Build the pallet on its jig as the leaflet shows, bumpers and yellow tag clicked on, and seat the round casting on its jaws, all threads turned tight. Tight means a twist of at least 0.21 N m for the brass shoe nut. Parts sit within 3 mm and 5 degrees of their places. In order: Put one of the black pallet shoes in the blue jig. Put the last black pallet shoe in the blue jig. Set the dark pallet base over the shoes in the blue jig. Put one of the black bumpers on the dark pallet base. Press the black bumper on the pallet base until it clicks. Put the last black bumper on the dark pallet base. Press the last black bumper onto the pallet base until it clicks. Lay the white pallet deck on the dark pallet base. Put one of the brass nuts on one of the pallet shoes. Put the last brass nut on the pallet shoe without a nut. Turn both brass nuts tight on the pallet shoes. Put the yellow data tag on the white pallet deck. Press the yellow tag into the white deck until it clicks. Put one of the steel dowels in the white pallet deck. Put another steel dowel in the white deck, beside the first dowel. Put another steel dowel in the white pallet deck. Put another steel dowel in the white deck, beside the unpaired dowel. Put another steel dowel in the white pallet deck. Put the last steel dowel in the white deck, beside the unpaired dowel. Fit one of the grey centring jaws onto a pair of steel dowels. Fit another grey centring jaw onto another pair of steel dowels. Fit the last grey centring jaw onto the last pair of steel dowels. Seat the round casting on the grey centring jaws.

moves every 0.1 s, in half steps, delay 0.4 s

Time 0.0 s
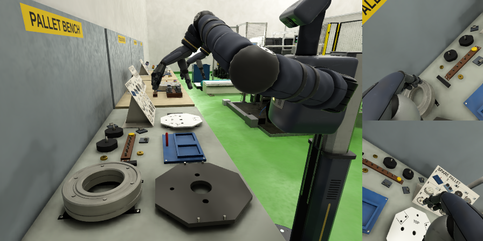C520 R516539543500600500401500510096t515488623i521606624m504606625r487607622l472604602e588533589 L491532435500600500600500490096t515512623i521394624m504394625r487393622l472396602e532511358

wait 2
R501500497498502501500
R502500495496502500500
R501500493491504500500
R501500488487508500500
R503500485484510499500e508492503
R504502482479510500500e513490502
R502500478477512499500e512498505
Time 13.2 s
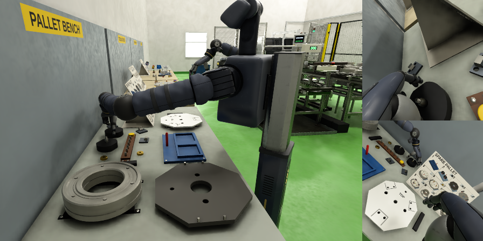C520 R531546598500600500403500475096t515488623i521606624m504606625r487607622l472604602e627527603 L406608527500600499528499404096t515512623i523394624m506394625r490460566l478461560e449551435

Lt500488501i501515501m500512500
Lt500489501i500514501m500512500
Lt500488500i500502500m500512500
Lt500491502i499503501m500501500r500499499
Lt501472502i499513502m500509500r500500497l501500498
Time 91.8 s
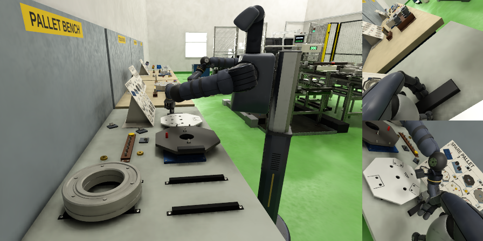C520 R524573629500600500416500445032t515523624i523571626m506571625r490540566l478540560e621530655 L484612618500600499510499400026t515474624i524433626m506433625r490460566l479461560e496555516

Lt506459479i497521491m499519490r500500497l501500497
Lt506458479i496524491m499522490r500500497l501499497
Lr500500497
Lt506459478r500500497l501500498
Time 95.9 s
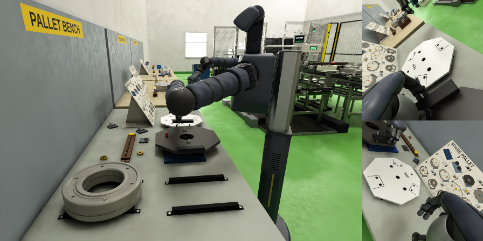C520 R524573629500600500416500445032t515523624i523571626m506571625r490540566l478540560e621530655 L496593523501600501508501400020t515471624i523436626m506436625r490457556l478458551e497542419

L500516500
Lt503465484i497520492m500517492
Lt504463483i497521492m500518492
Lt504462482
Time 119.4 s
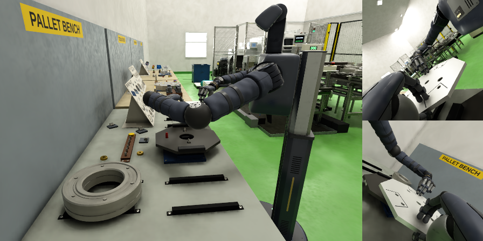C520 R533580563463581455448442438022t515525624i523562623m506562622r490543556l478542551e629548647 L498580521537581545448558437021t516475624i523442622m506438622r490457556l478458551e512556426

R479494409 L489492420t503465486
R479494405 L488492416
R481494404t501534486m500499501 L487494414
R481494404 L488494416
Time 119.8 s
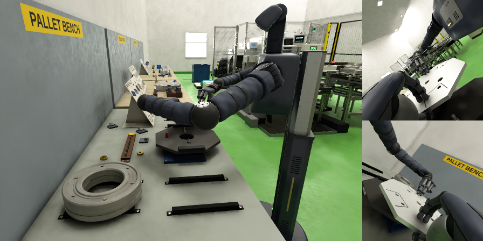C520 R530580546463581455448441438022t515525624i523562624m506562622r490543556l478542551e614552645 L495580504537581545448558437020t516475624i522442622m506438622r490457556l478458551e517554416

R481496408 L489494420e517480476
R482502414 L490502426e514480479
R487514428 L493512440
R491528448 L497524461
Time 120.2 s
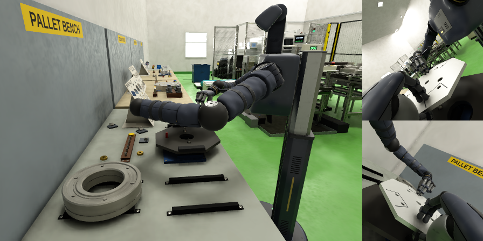C520 R526580527463581455448441438022t515525624i523562624m506562622r490543556l478542551e598570634 L491580484537581545448558437020t516475624i522442622m506438622r490457556l478458551e522551408

R493532470 L500530482
R496530484 L503528496
R498522492 L505520504
R499510494 L505510506
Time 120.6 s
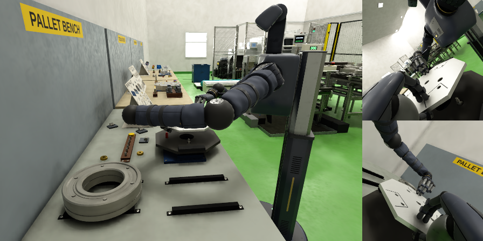C520 R523582511463581455448441438022t515525624i523562624m506562622r490543556l478542551e586582619 L488583468537581545448558437020t515475624i522442622m506438621r490457556l478458551e525548404

R500502496
hold
L506494508497500504500
hold
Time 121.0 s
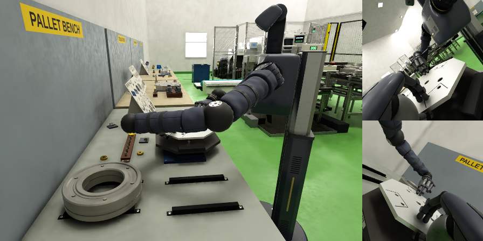C520 R523589508463581455448441438022t515525624i523562624m506562622r490543556l478542551e587586615 L487589466537581545448558437020t516475624i522442622m506438621r490457556l478458551e525550405

hold
R496496497t501535486 L504494507
L503496510
R495500498 L503500510
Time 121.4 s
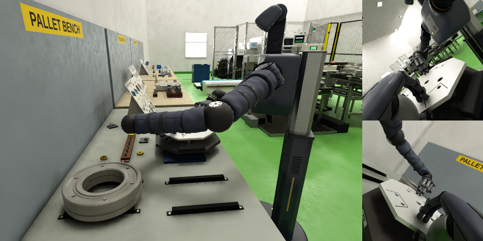C520 R523590508463581455448441438022t515525624i523562624m506562622r490543556l478542551e588587615 L488590466537582544448558437021t515475624i522442622m506438621r490457556l478458551e526551405

R496506500 L503504510
R496508497504498498500 L505506509
R498508496 L506506508
Rm500500502
hold
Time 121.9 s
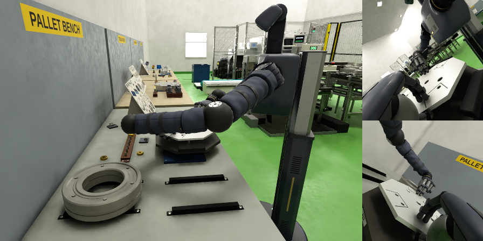C520 R522590509463581455448441438022t515525624i523562624m506562622r490543556l478542551e588587615 L487590466537582545448558437021t516475624i522442622m506438621r490457556l478458551e525551405

hold
R499496494 L505494509
R499498494 L505496509
R500500496 L505498509
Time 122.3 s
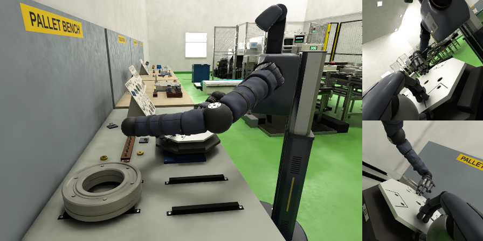C520 R522592509463581455448441438022t515525624i523562624m506562622r490543556l478542551e589587615 L487593466537582545448558437021t516475624i522442622m506438621r490457556l478458551e525552406

R500504496 L506502508
R499506494 L506504508
R499506494 L504506507
R499504494 L504502507
hold
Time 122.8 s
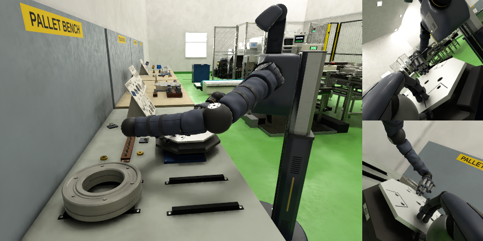C520 R522593509463581455448441438022t515525624i523562624m506562622r490543556l478542551e589587615 L487593466536582545448558437021t516475624i522442622m506438621r490457556l478458551e525552406

hold
L506494508
hold
hold
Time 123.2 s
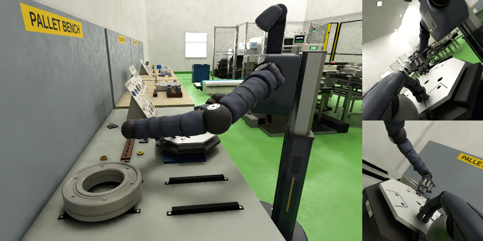C520 R522595509463581455448441438022t515525624i523562624m506562622r490543556l478542551e590588615 L487595466537582544448558437021t516475624i522442622m506438621r490457556l478458551e525553407

Rt501527491i499495499m500501502 Lt502472491i500503499m499506499
Rt500509498i500498500m500500501 Lt501490498i500501500m500502500
Rt500499500i500501500m500501500 Lt500501500i500499500m500499500
Rt500499500i500503500m500503500 Lt500502500i500497500m500497500
R499494498t500499499i500505500m500504500 Lt500501499i500496500m500495500
Rt501499499i500504500 Lt500500499m500497500
L500496500m500499500
L500494500500500500500
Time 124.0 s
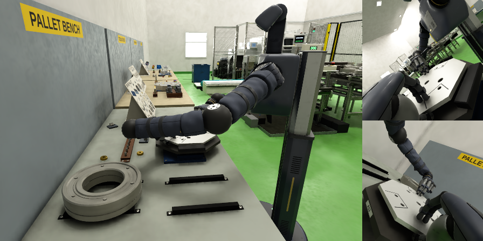C520 R522595509463581455448442437025t514522624i523561624m506562623r490543556l478542551e590588615 L487595467536582544448557437024t516479624i522442622m506439621r490457556l478458551e525553406

R503494501 L499494498
R505494504 L498494496
R505496506 L497496495t500497500
R506498508t500504500 L496496493t500496499
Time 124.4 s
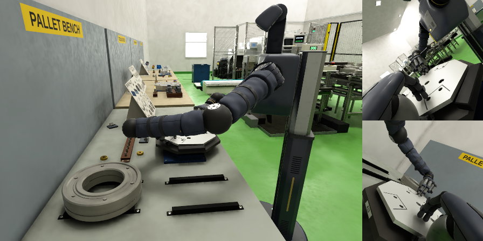C520 R522595508464582455448442437032t515518624i523566624m506566623r490543556l478542551e588587614 L488595467536582544448557437030t516481624i522439622m506435621r490457556l478458551e525553406

R508498507t500506500 L495498494t500495499
R507502505t500505500 L495498494t500493499
R505502506t500501500r500500501 L495500494t500497500
R504502507i501502501m500503501r500499502l500500503 Lt500501501i500497502m500498502r500501502l500501501
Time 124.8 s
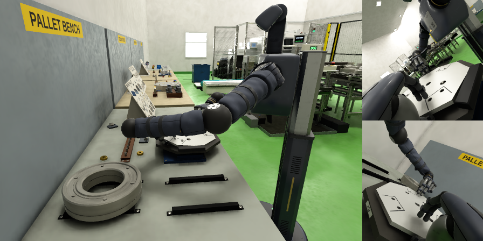C520 R522594509464582455448442437034t515516624i523566624m506566623r490543556l478542551e589587615 L487594466536582544448557437032t515484624i522438622m506435621r490457556l478458551e525553407

Rt500500501i501504502m500504502r500498506l500499504 L499500498t500501501i501494502m500496502r500502506l500500503
R503500501m501504502r500499504l501497504 Li501493503m500495503r500501505l500501504
Ri500503501m501503502r500498506l501498505 Lt500499501i501494502r500501503l501503504
Rt500501500r500499505l500500503 Lr500500502l501502505
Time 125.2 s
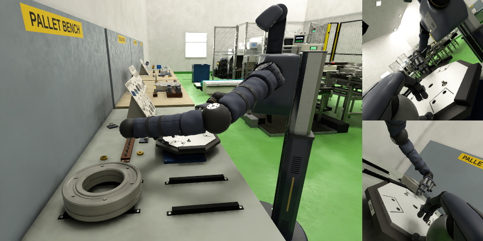C520 R524594511464582456448443436029t515521624i523566624m506566623r490543556l478542551e590587617 L486594465536582544448557437027t516478623i522438622m506435621r490457556l478458551e524553407

Rl500500503 L500500500i500498500r500500502
R500498500 L500498500m500499501r500500502
R500490500r500500501 L500490500i500499500r500500502l500500502
R500476500l501500501 L500478500t500503499i500495500m500495500r500500502
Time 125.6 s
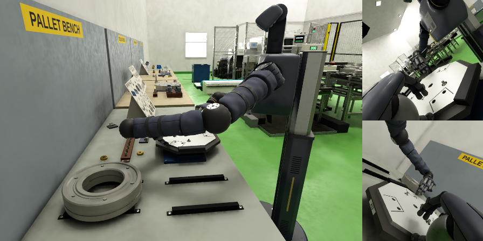C520 R524594511464582456448443436034t515521625i524570626m506570625r490541562l479539557e591586617 L486594465536582544448557437034t515479624i523431625m506430625r490459561l478461556e524553407

R499454503 L494460501496496502500t500506500i500492500m500493500
R496436509502502499500 L484448504492492502500r500501501
R484430531503502496500 L462462509479482502500r500501501
R474436554504504491500 L439488514469472505500e482478514
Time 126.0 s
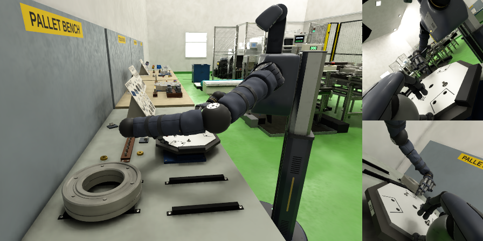C520 R524593511464582456448443436034t515522624i524571626m507571626r490540565l478539559e590586617 L485593465536582544447557437035t515479625i523429625m506429626r490459564l479461559e524553407

R464458578506506490500 L432512517463466508500
R463480594508506489500 L437526517461462512500
R474490602510506488500 L442534515463458515500
R485494605509506486500 L444536514466458518500
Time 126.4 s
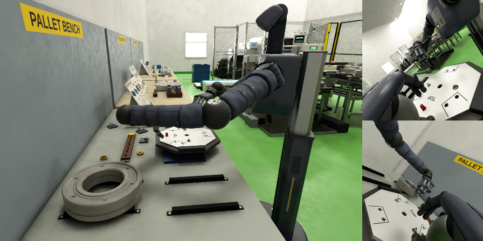C520 R522579516465583457446445436034t515522624i524571626m507571626r490540566l479539560e585580620 L479585466531588537454548426048t515484625i523421625m506422625r490460566l478461560e523549407

R496496604510506485500 L441538513469460518500
R503496605510508485500 L442540515474464518500
R510498605512508485500 L453534513481474515500
R515498605512508485500 L466526509487482509500
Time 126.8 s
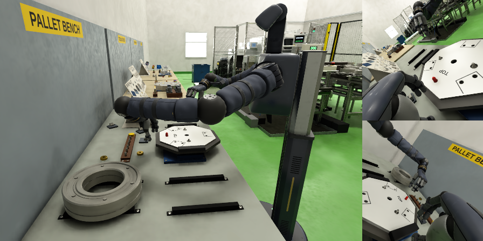C520 R515575537470589465439454436034t515522624i524571626m507571626r490540566l479539560e587564632 L465591468515597518476521405048t515484625i523421625m506422626r490460566l478461560e520546409

R518496603513510486500e557458527 L481516503492490506500
R523496603513510486500 L494506501
R528498601513508486500
R533498598513508486500
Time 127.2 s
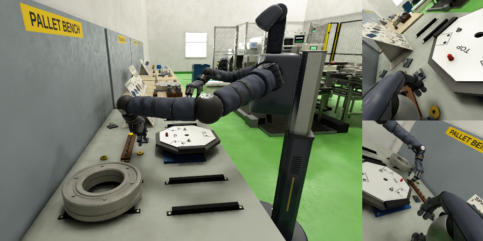C520 R516575560479594474430467436034t515522624i524571626m507571626r490540566l479539560e599553641 L453599470502600502498502400048t515484625i523421625m506422626r490460566l478461560e518546411

R538498598513508486500
R544496597513508486500
R553498592512508489500
R556498586511508490500
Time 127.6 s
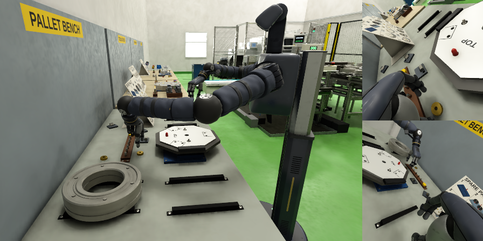C520 R522574583487598484423480439034t515522624i524571626m507571626r490540566l479539560e612545646 L451600471500600500501500400048t515484625i523421625m506422626r490460566l478461560e518547413

R559498578509506491500
R558498567508504494500
R549500551506502495500
R536500533504502495500
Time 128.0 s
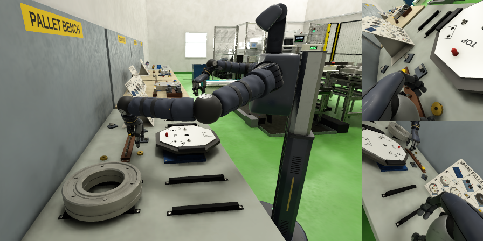C520 R533574605495600494418492443034t515522624i524571626m507571626r490540566l479539560e626540648 L451600471500600500501500400048t515484625i523421625m506422626r490460566l478461560e518547412

R518500518
R506500508
hold
hold
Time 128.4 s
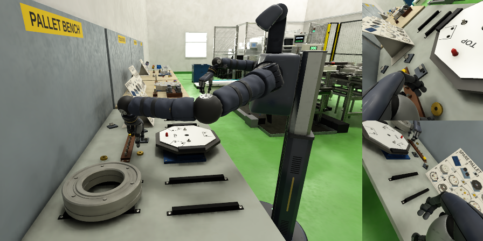C520 R544574618499600499417499445034t515522624i524571626m507571626r490540566l479539560e640534647 L451600471500600500501500400048t515484625i523421625m506422626r490460566l478461560e518547412

hold
L499506498
L499516498
L501530497e498502501
L501542497
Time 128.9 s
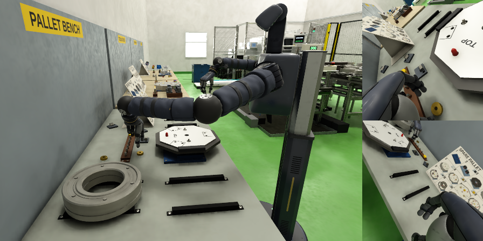C520 R546574620500600500416500445034t515522624i524571626m507571626r490540566l479539560e643533646 L451600471500600500501500400048t515484625i523421625m506422626r490460566l478461560e518547412

L499542498
L500536500
L500526500
L500514500
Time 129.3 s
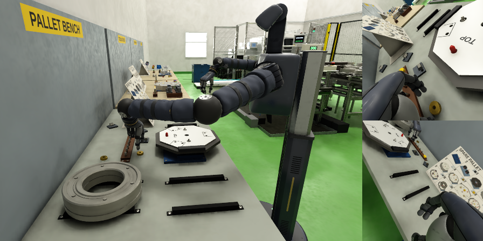C520 R546574620500600500416500445034t515522624i524571626m507571626r490540566l479539560e643533646 L451604470500600500500500400048t515484625i523421625m506422626r490460566l478461560e518547413

L500506500
hold
hold
Lt500494500i500504500m500505500
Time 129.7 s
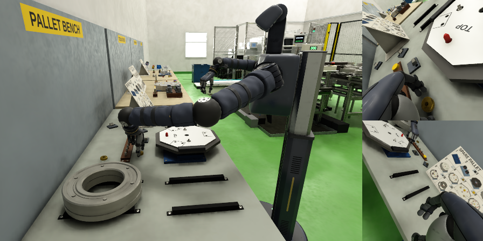C520 R546573620500600500416500445034t515522624i524571626m507571626r490540566l479539560e643534647 L451612470500600500501500400048t515484625i523421625m506422626r490460566l478461560e517550414

Lt500487500i500512500m500512500
Lt500487500m500512500
Lt500488500i500512500m500512500
Lt500495500i500505500m500506500
Lt500497499i500501500m500501499
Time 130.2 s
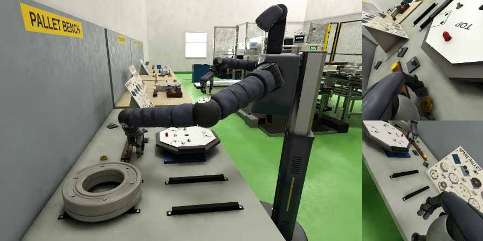C520 R546574620500600500416500445034t515522624i524571626m507571626r490540566l479539560e642534647 L451613470500600500501500400046t515484625i523422625m506423625r490460566l478461560e517550414

Lt500490497i499503499m500503498r500500499l501500498
Lt501484495i499506498m500506497r500500497l501500497
Lt501483495i499507498m500507497
Lt502483495i499509498m500509497r500500497l501500497
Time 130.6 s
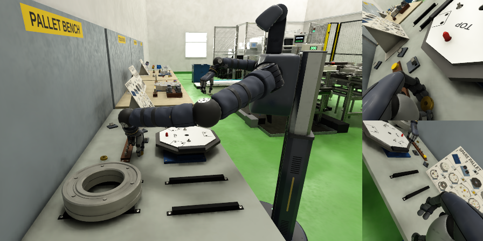C520 R546574620500600500416500445034t515522624i524571626m507571626r490540566l479539560e642534647 L451612470500600500501500400025t515474625i524433626m506435626r490460566l478461560e517550414

Lr500500497
Ll501500498
Lr500500497l500500498
hold
L502492499m499508497r500499497l500500498
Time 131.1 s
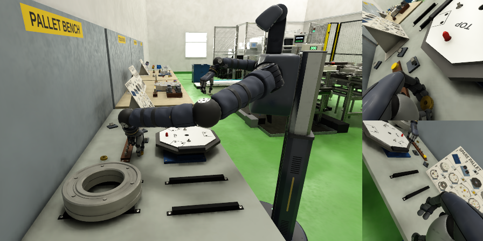C520 R546574620500600500416500445034t515522624i524571626m507571626r490540566l479539560e642534647 L451613470500600500501500400023t515471624i524433626m507435625r490460563l479461557e517550414

L503478501
L504454503500498500500
L510434506500494500500i499509497r499499498l500499499
L524420517500490500500
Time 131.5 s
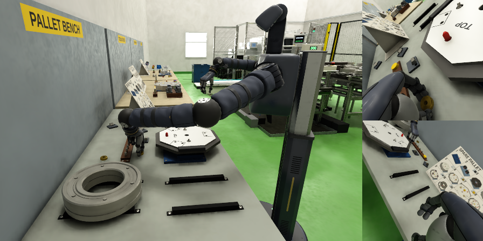C520 R546574620500600500416500445034t515522624i524571626m507571626r490540566l479539560e642534647 L451612470500600500501500400023t515471624i524433626m507435625r490460559l479461554e517550414

L541416526502486499500
L557424536502482499500r500498499l500499499
L571436544500482500500
L580452553500482500500e528472467
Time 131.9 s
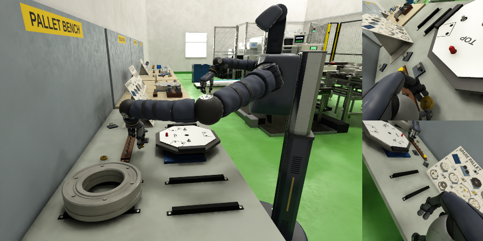C520 R546574620500600500416500445034t515522624i524571626m507571626r490540566l479539560e642534647 L453601471500600500504500400023t515471624i524433626m506435625r490459557l479460552e519547411

L586464556502480499500
L589474557502478499500
L589482557501480497500
L590490559501482497500
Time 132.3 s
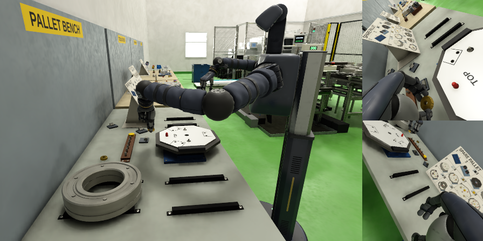C520 R546573620500600500416500445034t515522624i524571626m507571626r490540566l479539560e642534646 L466586480499600500517500401023t515471624i524433625m506435625r490457556l478459551e524541403

L589500557500482500500
L582516552500484500500
L568530543501488497500
L543538527501492497500
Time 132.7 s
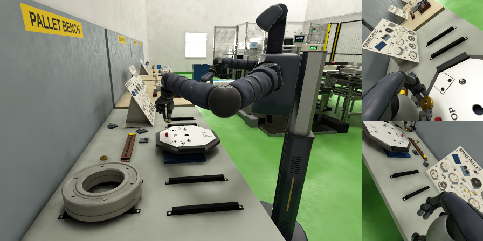C520 R546574620500600500416500445034t515522624i524571626m507571626r490540566l479539560e642533647 L485581493500600500532500405023t515471624i524433625m506435625r490457556l478459551e528537399

L520542512
L507530505
L503514501
L500504500
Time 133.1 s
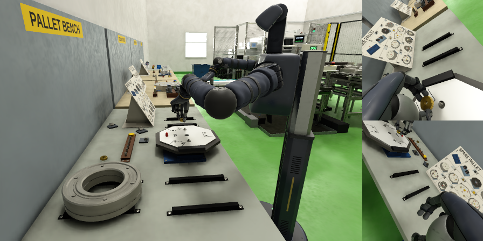C520 R546574620500600500416500445034t515522624i524571626m507571626r490540566l479539560e643533647 L502585503500600500541500409023t515471624i524433625m506435625r490457556l478459551e526539402

hold
hold
hold
hold
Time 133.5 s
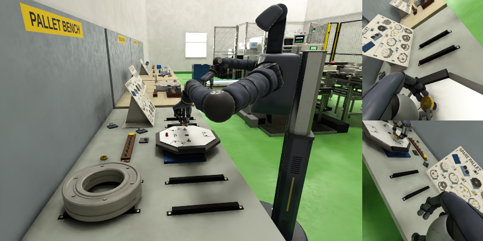C520 R546574620500600500416500445034t515522624i524571626m507571626r490540566l479539560e643533647 L503591504500600500542500409023t515471624i524433625m506435625r490457556l478459551e525542403

L497502499501498497500
L497506499502498495500
L498512501
L500516500501500497500
L500516500
L500512500
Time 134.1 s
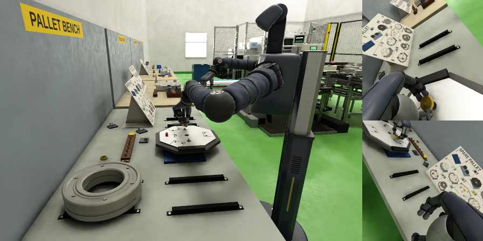C520 R546574620500600500416500445034t515522624i524571626m507571626r490540566l479539560e643533646 L503591504502600501543500410023t515471624i524433625m506435625r490457556l478459551e525542403

L500510500e498496501
L500506500
hold
hold
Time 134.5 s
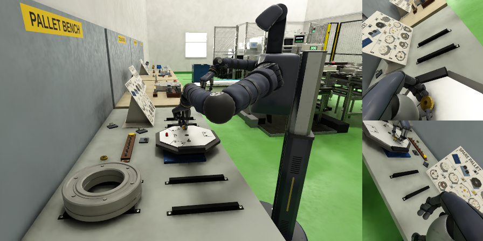C520 R546574620500600500416500445034t515522624i524571626m507571626r490540566l479539560e643533646 L503594505503600501543499410023t515471624i524433625m506435625r490457556l478459551e525543403

L500502500500534500500
L500502500501568502500
L500500500503580501500
L500500500503584501500
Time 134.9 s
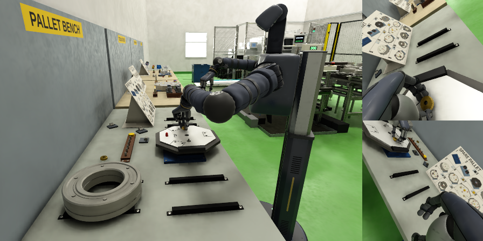C520 R546574620500600500416500445034t515522624i524571626m507571626r490540566l479539560e643533647 L503595504503600501543500410022t515472624i524433625m506436625r490457556l478459551e525543403

L500502500503590501500t501484496i498510498l500499500
L502502499503598501500
L502500499504604500500
L501500497503608501500e451512582
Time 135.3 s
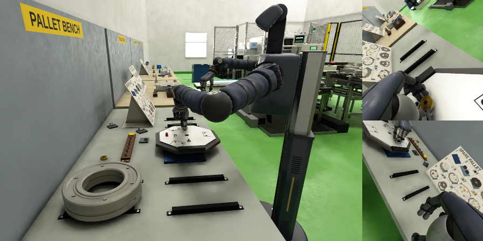C520 R546574620500600500416499445034t515522624i524571626m507571626r490540566l479539560e643533647 L503595505503600500496501400022t516471624i524433625m506436625r490457556l478459551e523543405

L501502497503604501500t501488497i499509498m500506498
L501500497502566499500t500495499i500503499m500503499
L501500497500524500500t500501500i500499500m500499500
Lt500502500i500498500m500498500
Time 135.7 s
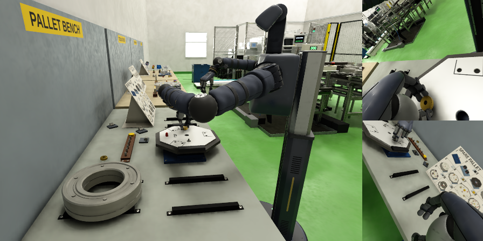C520 R546574620500600500416500445034t515522624i524571626m507571626r490540566l479539560e643533646 L503595505503600501429503430022t516471625i523432626m506435625r490457556l478458551e515547416

Lt500503500i500497500m500497500
Lt501504500i500496500m500496500
Lt500507500i500495500m500493500r500501502l500500502
Li500497500m501494500r500502506l501502505
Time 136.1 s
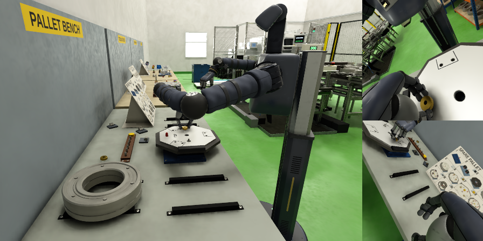C520 R546574620500600500416500445034t515522624i524571626m507571626r490540566l479539560e643533646 L503595505503600501407504464025t515472625i523431626m505434626r490457556l478458551e509548428

Lr500502504l500501503
Lm501500500r500503504l501502505
Lr500502504l501501504
hold
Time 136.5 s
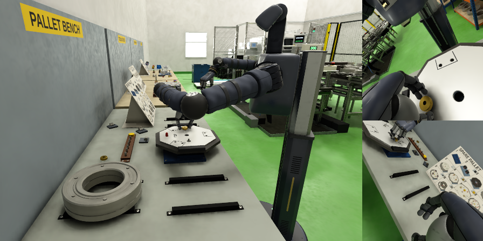C520 R546574620500600500416500445034t515522624i524571626m507571626r490540566l479539560e642533647 L503595505503600501407503464036t516478625i523426626m505428626r490458557l478458552e509548428

hold
L499492498r500499502l500500501
L501480497500498500500
L499462494500488500500
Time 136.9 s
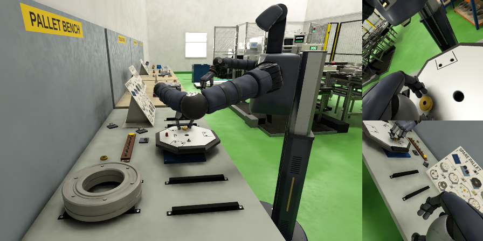C520 R546574620500600500416500445034t515522624i524571626m507571626r490540566l479539560e643533647 L503595505503600501407503464040t515480625i523426626m506426626r490461563l479461558e509548428

L493448488498474501500
L488450477498460501500
L486460469498450501500e529474439
L484468465500444500500e535470437
